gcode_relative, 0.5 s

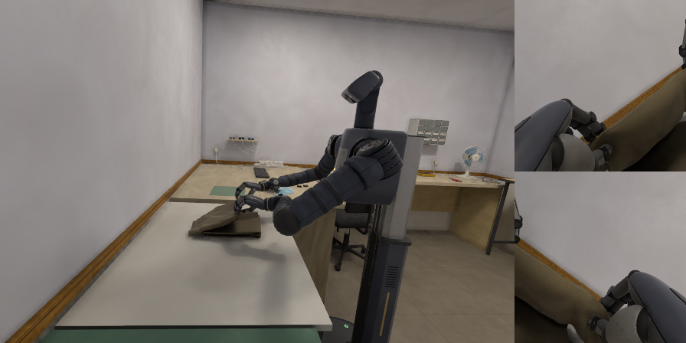R 557 -280 122, 61 32 -73, 68 27 68, 0, tips 21 46 121, 17 62 126, 3 56 125, -13 52 122, -27 53 109. L 528 -90 121, 67 -14 -73, -73 6 -68, 2, tips 20 -45 121, 24 -63 127, 5 -61 126, -13 -55 123, -28 -55 110. Base. Camera 389 968 532, 6 -98 -20, -100 -8 6

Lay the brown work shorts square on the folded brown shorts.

T1 G91 G1 X-9.9 Y-3.3 Z-9.0 A0.4 B-0.6 C-0.2 S0.0
T2 G91 G1 X-8.1 Y-1.7 Z-7.7 A-0.4 B-0.8 C0.0 S0.0
